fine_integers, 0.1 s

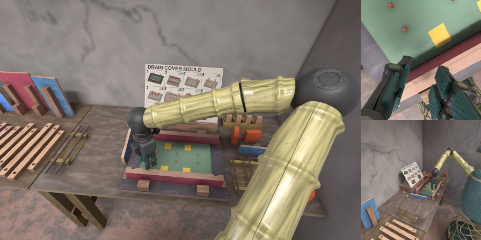R 533 -74 885, -1 -1 -100, -78 -62 1, 36. Base. Camera 117 -199 1492, 75 -1 -67, 1 -100 3
53256,-7401,88465,28218,-13566,-62,3570,0,0,0

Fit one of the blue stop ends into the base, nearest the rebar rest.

55998,-3569,88347,29931,-9485,5,3571,17,0,3
